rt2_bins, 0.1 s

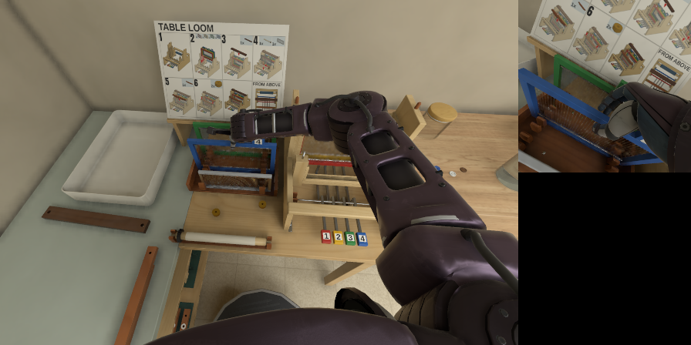R 622 -13 937, 7 25 -97, 97 -26 0, 22, tips 12 22 105, 20 57 105, 6 57 105, -9 34 55, -18 33 50. Base. Head -10 56. Camera 122 -13 1488, 55 -10 -83, -17 -99 0

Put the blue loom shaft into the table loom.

0 128 128 128 128 128 128 184 128 128 128 128 128 128 128 128 128 128 128 128 128 128 128 128 128 128 128 128
